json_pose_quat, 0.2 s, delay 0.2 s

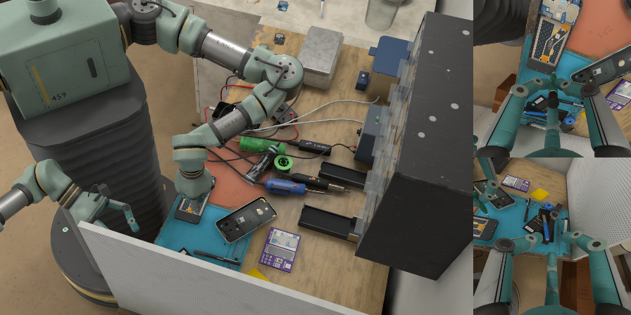R 411 -30 141, 71 50 -50, 49 -86 -15, 36, tips 0 -26 146, 23 13 147, -22 12 146. L 377 169 97, 0 0 -100, -6 100 0, 6, tips 0 14 146, 10 -5 147, -8 -3 146. Base. Camera 1015 -79 1259, -50 29 -82, 48 87 1
{"right": {"position": [0.411, -0.030, 0.141], "rotation": [0.191, -0.846, -0.188, -0.461], "gripper": 0.036, "thumb": [0.000, -0.026, 0.146], "index": [0.023, 0.013, 0.147], "middle": [-0.022, 0.012, 0.146]}, "left": {"position": [0.377, 0.169, 0.097], "rotation": [0.001, 0.029, -1.000, 0.000], "gripper": 0.006, "thumb": [0.000, 0.014, 0.146], "index": [0.010, -0.005, 0.147], "middle": [-0.008, -0.003, 0.146]}, "base": [0.000, 0.000, 0.000]}

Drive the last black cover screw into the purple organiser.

{"right": {"thumb": [0.000, -0.025, 0.146], "index": [0.022, 0.013, 0.146]}, "left": {"position": [0.374, 0.172, 0.097], "rotation": [0.002, -0.483, -0.876, 0.001], "gripper": 0.034, "thumb": [0.000, -0.019, 0.123], "index": [-0.021, 0.018, 0.117], "middle": [0.021, 0.020, 0.117]}}
